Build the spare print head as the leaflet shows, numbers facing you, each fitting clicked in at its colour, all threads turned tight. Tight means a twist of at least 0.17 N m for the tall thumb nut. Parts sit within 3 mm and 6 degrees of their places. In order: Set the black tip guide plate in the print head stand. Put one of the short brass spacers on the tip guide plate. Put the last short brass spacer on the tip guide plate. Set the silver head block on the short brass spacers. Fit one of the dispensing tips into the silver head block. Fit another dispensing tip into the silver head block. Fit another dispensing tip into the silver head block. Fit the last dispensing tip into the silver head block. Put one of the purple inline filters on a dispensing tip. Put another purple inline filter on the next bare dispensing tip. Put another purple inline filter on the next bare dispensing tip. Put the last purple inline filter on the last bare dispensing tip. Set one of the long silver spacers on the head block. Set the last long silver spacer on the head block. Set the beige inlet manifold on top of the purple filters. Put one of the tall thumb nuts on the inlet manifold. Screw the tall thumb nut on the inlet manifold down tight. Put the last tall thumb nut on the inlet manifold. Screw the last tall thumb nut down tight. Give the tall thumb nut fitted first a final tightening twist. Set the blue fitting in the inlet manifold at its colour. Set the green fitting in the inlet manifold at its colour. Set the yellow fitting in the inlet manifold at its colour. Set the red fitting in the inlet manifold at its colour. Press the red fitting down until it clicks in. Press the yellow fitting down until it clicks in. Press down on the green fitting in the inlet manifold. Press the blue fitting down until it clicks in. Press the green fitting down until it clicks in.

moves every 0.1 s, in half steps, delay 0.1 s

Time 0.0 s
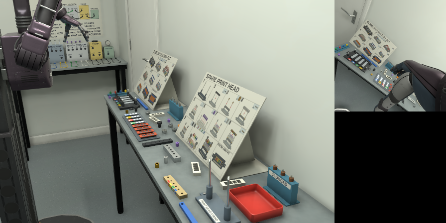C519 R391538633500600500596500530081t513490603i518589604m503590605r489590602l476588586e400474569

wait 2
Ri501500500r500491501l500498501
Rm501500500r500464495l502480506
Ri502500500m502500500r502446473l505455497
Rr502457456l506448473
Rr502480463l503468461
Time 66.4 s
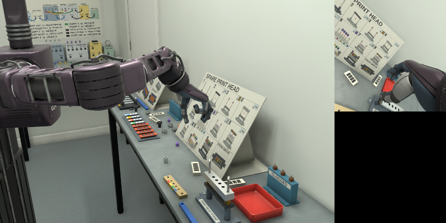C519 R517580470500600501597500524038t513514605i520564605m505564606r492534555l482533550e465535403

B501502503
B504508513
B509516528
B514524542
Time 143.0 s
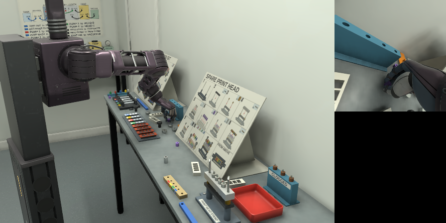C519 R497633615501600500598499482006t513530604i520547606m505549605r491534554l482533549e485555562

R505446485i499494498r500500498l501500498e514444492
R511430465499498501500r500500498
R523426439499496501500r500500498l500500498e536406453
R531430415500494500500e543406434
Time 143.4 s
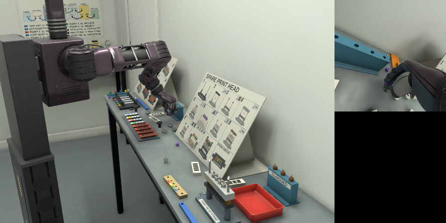C519 R499621610500600500599500483006t513530604i520547606m505549605r492534551l483533546e490542558

R534438398500492500500r500500498l500500498e545414416
R533446391500490500500e541420403
R535454387499488501500e530422402
R533458385497486500500r500501498l500501499e524432393
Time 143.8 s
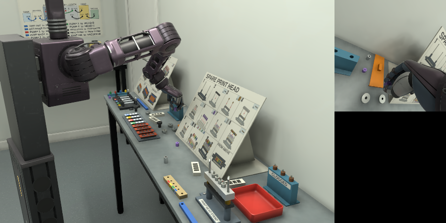C519 R505612592501600500599499489006t513530604i520547606m505549605r492534549l482533545e496529545

R531460382497486500500
R529464384499486501500
R528466382500486500500
R526470381500484500500r500501499l500501499e503496340
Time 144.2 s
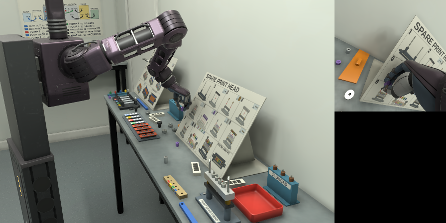C519 R512604569500600500600500499006t513530604i520547606m505549605r492535548l482534544e501519522

R525470382500484500500e494526321
R525472382499484501500e477554306
R524474381497484500500e456580301
R522476379499484499500e430596314
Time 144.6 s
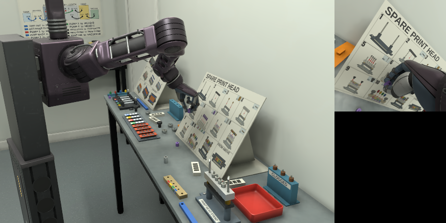C519 R518599546500600500600500510006t513530604i520547606m505549605r492535547l482535543e500522488

R522476379499482499500e407604327
R519478379500482500500
R518480378500482500500e385600383
R519482379500484500500e388580413
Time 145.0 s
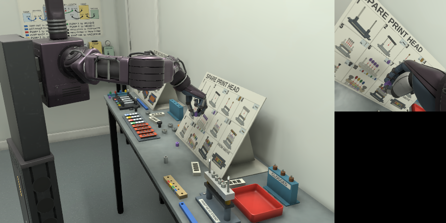C519 R522594523500600500598500521006t513530604i520547606m505549605r492535547l482535543e484541455

R520484376497484500500e391558432
R518484375497484500500e399550449
R517484376499484499500
R517486376499484499500
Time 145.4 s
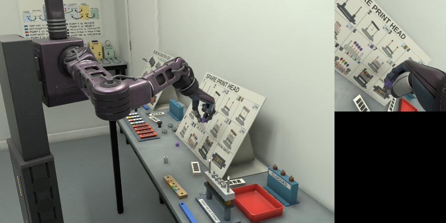C519 R526591499500600500595500532006t513530604i520547606m505549605r492535547l482535543e464554440

R515490378497484500500
R515490378497484500500e455522490
R514492379497484500500
R511496379499486499500
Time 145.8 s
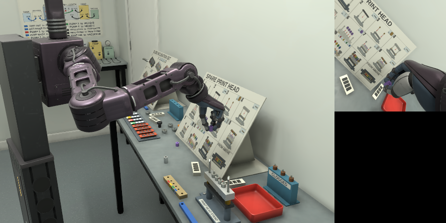C519 R530589474500600500591500541006t513530604i520547606m505549605r492535547l482535543e451559436

R508502379499486499500e483488494
R507508377499488499500e492480494
R505514384497490500500e502476496
R503524391497492500500
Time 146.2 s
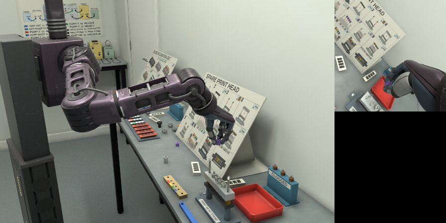C519 R532590450501600501587499549006t513530604i520547606m505549605r492535547l482535543e447559435

R502538414497494500500
R500550441
R499550469
R498544489
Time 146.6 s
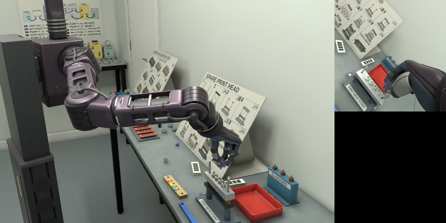C519 R532597434500600500585500552006t513530604i520547606m505549605r492535547l482535543e449558435

R499530499
R500514503
hold
Rt500509497r500501500
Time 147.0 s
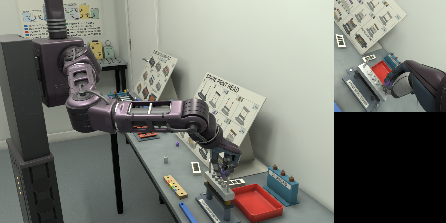C519 R532603433501600499585500552006t513530604i520547606m505549605r492535547l482535543e449559436

hold
hold
hold
R500500506
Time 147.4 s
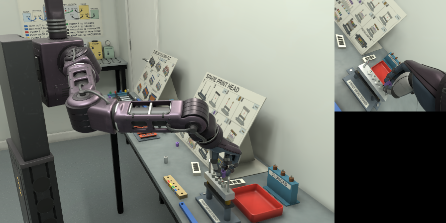C519 R532603433501600499585500552006t512530604i520547606m505549605r492536547l482535543e449559436

R501500507
hold
hold
hold
R500502503503498497500
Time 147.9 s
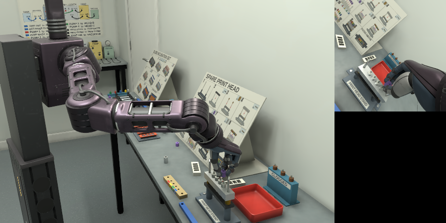C519 R532603434501600499585500552006t512530604i520547606m505549605r492536547l482535543e449559436

R500508503504500496500
R501512501503500494500
R500512500502500496500
R500512503
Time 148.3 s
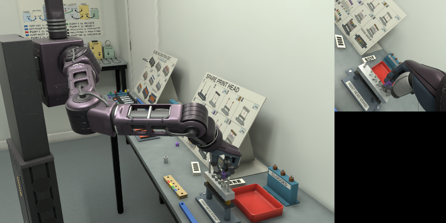C519 R532604434503600501585497552006t512530604i520547606m505549605r492536547l482535543e448561436

R498512504
R500514503
R500514503
R500508503
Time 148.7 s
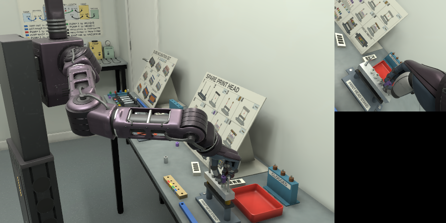C519 R532607434504600502585496552006t512530604i520547606m505549605r492536547l482535543e448562436

hold
hold
Rt501507498i499495498m500496498
Rt500502499i500498499m500499499
Rt500499500i500501500m500501500
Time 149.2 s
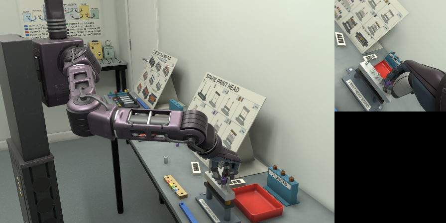C519 R532608434504600502585496552006t512530604i520547606m505549605r492536547l482535543e448562436

Rt500497500i500504500m500503500
Rt500496500i500506500m500505500
Rt500490500i501513500m500510500r500498502l501498502
Rt500493500i500510500m500507500r500497503l500498505
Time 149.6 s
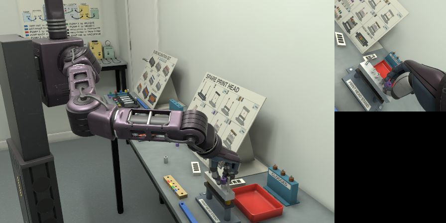C519 R532608434504600502585496552012t512526604i520550605m505552605r492536547l482535543e448562436

Ri499506500r500500504l500500504
Ri499501500r500500503l500500502
Rr500500502l500500501
Ri500499500r500500502l500500501
